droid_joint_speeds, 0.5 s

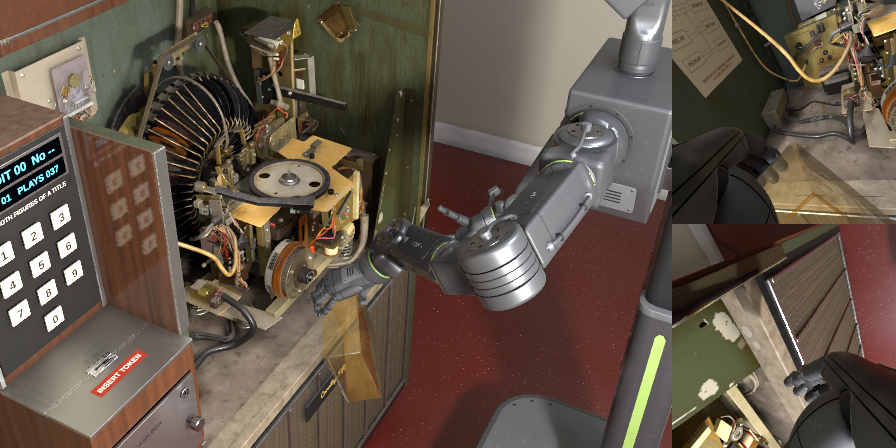R joints 30 46 -97 93 -70 -39 -53, 442 -133 116, 84 49 24, 21 12 -97, 81, tips 13 -10 103, 18 89 104, 3 90 105, -11 90 102, -24 88 86. L joints 86 90 -119 128 21 -50 107, 419 373 262, 17 -19 -97, -83 -55 -4, 63, tips 13 0 105, 18 -77 105, 3 -74 105, -10 -78 102, -24 -78 91. Torso joints 744. Camera -134 1374 1221, 40 -72 -57, -87 -49 0

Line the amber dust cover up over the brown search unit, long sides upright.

[0.00, 0.00, 0.00, -0.01, -0.01, 0.00, 0.01, 0.00, 0.000, 0.000, 0.000, 0.000, 0.000, 0.000, 0.000, 0.000, 0.000, 0.000, 0.000, 0.000, 0.000, 0.000, 0.000, -0.25, -0.62, -0.04, 0.21, -0.70, -0.43, 0.19, 0.41, -0.001, 0.001, 0.002, 0.000, 0.000, 0.000, 0.000, 0.000, 0.000, 0.000, 0.000, 0.000, -0.001, -0.002, 0.000, 0.002]
